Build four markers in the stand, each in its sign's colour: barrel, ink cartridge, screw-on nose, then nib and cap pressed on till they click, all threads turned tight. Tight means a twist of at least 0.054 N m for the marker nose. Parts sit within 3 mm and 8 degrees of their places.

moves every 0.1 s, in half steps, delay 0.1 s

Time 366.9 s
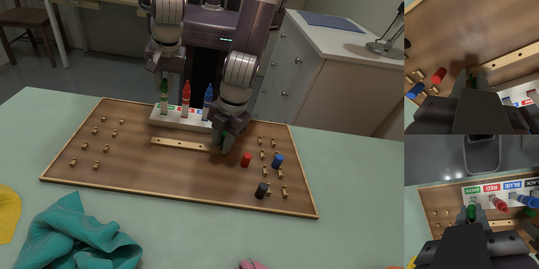C541 R482585389495597523600506498021e475473418 L525608359500600500423499564012e537494398

R499502506
R499500508
R499500508494500499500
R499502506488500497500
R500504503473500495500
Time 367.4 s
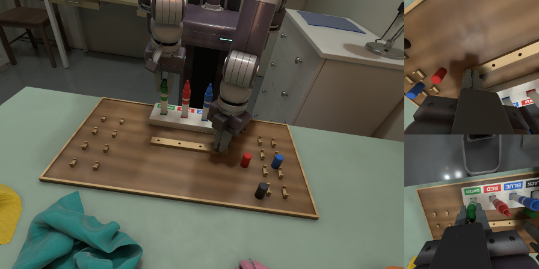C541 R481586390495598520600505498021e475473418 L525608359500600501424499564006e537494398

R500506503464500493500
R500504503473500495500
R498502501490500497500
hold
R500502497
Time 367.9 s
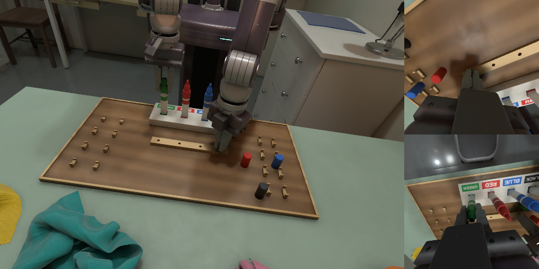C541 R481586391500600501600500498021e474469425 L525608359500600500424500564006e537494398

hold
R500502500497506500500
R502502499497534500500
R502502499498566501500
R502502499498592501500
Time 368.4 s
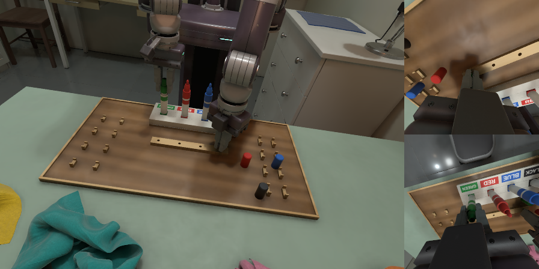C541 R481586391500600501598500480021e474469424 L525608359500600500424499564006e537494398

R500504500496608501500
R500504500497614502500
R500502500498616501500
R498502501498616501500
R498504501500616500500
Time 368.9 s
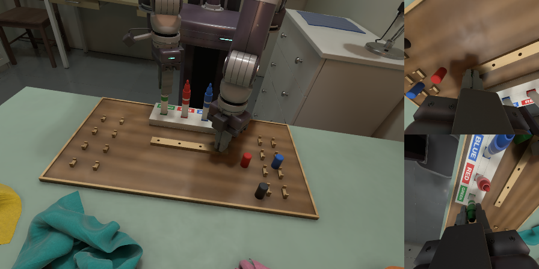C541 R482587390500600500533500406021e474469425 L525608359500600500423499564006e537494398

R498504501500616500500
R498504501501616502500
R498504501501616502500
R498504501501616502500
R500504503501616502500
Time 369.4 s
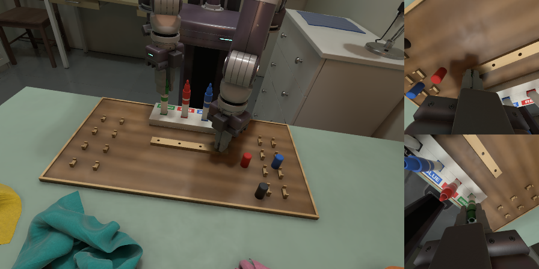C541 R482587390500600499431500427021e474469425 L525608359500600500423499564006e537494398

R500504503500614500500
R500504503502614499500
R500504503502616499500
R500504503502616499500
R500504503502616499500
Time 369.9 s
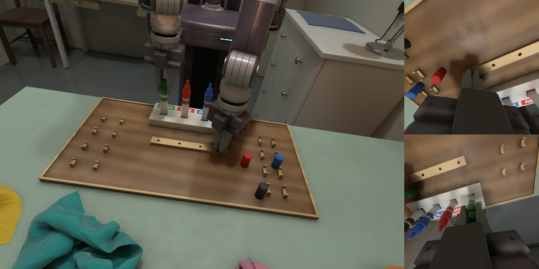C541 R481587390499600499404500527021e474469425 L525608359500600500424499564006e537494398

R500504503502616499500
R500504503499616498500
R500504503499616498500
R501504502499616498500
R501502502499616498500
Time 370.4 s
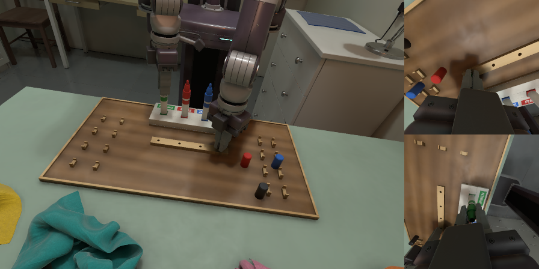C541 R481587390499600500480500598021e474469425 L525608359500600500424499564006e537494398

R501502502499616498500
R501504502499616498500
R501504502499612498500
R501502502497594500500
R500502500497570500500
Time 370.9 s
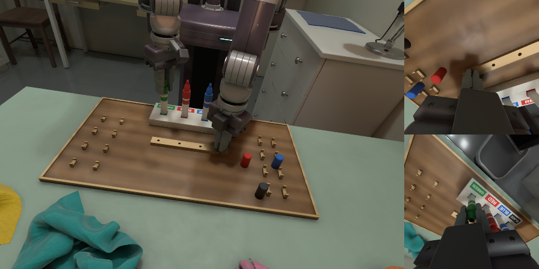C541 R481587390499600501576500565021e474469425 L525608359500600500423499564006e537494398

R502504499497540500500
hold
R500502500
hold
R500502500499500498511
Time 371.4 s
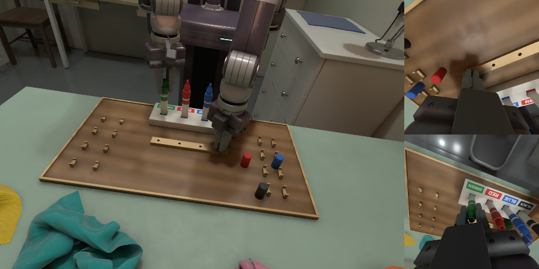C541 R481587390499600500590501544021e474469425 L525608359500600500423499564006e537494398

R500502500499502498500
R500502500498500501500
R500500500498472501500
R501498502500438500500
R500498503502414499500
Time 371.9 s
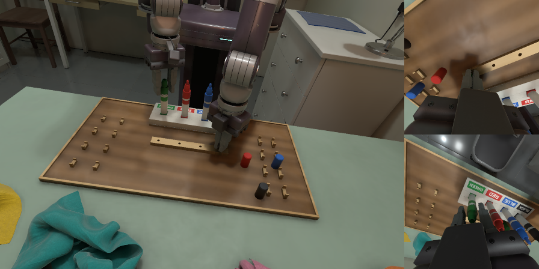C541 R481588390499600500582501557032e474469425 L525608359500600500423499564006e537494398

R501498502500400500500
R500498500500394500500
R501498502500392500500
R500498503502392499500
R500496503502392499500
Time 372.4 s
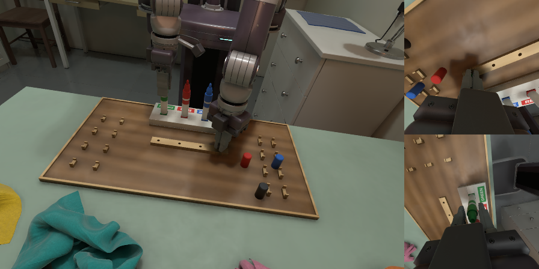C541 R481587390499600500499500600032e474469425 L525608359500600500424499564006e537494398

R501496502500394500500
R501498502500394500500
R500500503500392500500
R498500501500392500500
R498498501500392500500
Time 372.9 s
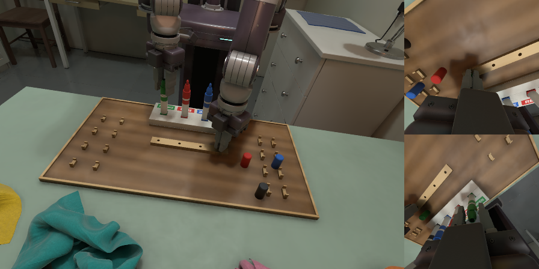C541 R481587390500600500414500551032e474469425 L525608359500600500424499564006e537494398

R501498502500392500500
R501498502500394500500
R500498503501394502500
R500498503501392502500
R501500502500392500500
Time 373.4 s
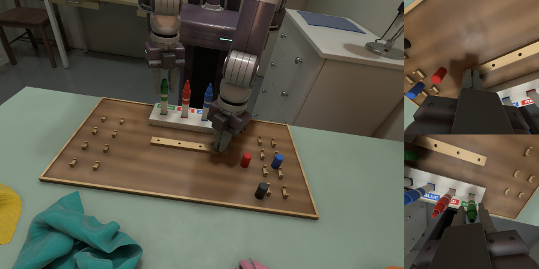C541 R481587390499600500412499453032e474469425 L525608359500600500423499564006e537494398

R501500502500394500500
R500498503500394500500
R500498503500392500500
R498498501500396500500
R498498501500414500500
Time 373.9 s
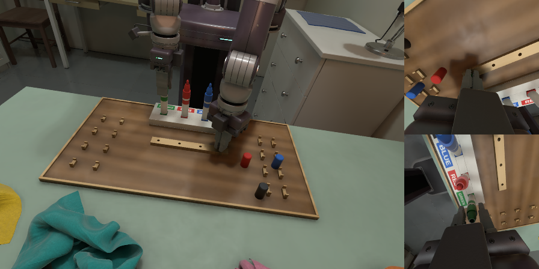C541 R481587390500600500494500400032e474469425 L525608359500600500423499564006e537494398

R501498502500436500484
R501498502500462500500
R501500502500490500500
R500500503500530500500
R500500503500568500500
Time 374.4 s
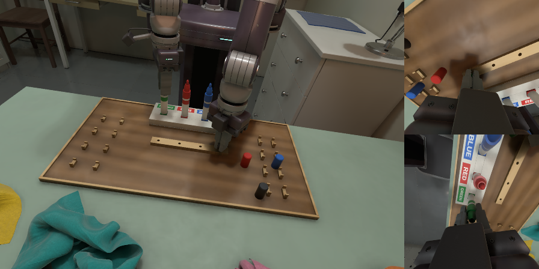C541 R482587390500600500531500405022e474469425 L525608359500600500424499564006e537494398

R500500503500594500490
R501500502500608500500
R501500502500616500500
R500500503500618500500
R500500503500616500500
